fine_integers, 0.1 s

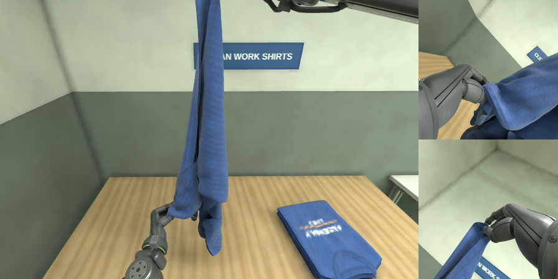R 600 -5 902, 82 37 -44, 41 18 90, 0, tips 16 44 100, 19 55 107, 3 45 102, -10 44 102, -24 45 92. L 584 101 354, 74 -67 4, -67 -74 -1, 0, tips 13 -36 104, 19 -43 106, 3 -41 105, -10 -39 102, -23 -39 92. Base. Head 0 29. Camera 145 0 829, 88 0 -48, 0 -100 0
60022,-515,90208,12391,19058,11890,0,1609,4418,9980,1915,5482,10659,265,4491,10238,-1026,4361,10208,-2363,4526,9206,58392,10069,35448,17465,-6929,18312,0,1306,-3567,10421,1899,-4310,10586,295,-4130,10546,-1042,-3862,10249,-2285,-3934,9181,0,0,0,10,4996

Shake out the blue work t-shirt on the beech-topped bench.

59810,-2515,90203,12778,19067,11545,0,1893,7028,8004,1578,2464,9241,349,3977,9963,-1027,4398,10209,-2356,4522,9207,58190,12465,36847,17439,-8381,16854,36,1991,-7638,7444,1392,-1615,9011,443,-2867,9775,-1039,-3905,10242,-2276,-3931,9181,-11,-13,3,16,5011
